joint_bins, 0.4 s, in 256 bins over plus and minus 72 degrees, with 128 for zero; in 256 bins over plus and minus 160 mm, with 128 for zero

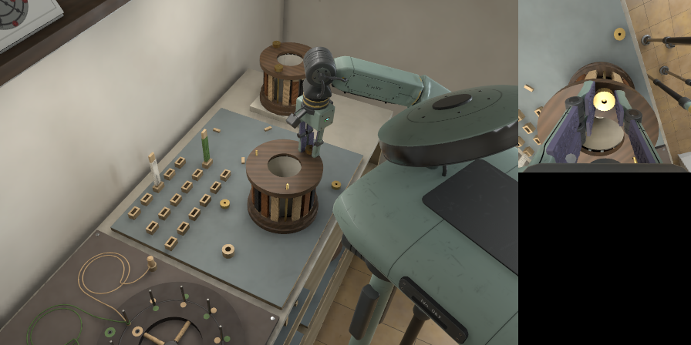R joints 82 113 -50 122 -47 107 -37, 511 -55 1064, 0 0 -100, -100 -3 0, 25. Torso joints 600. Base. Camera -141 603 1916, 56 -42 -72, -60 -80 0

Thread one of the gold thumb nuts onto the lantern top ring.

128 128 128 128 128 128 216 45 129 128 128 128
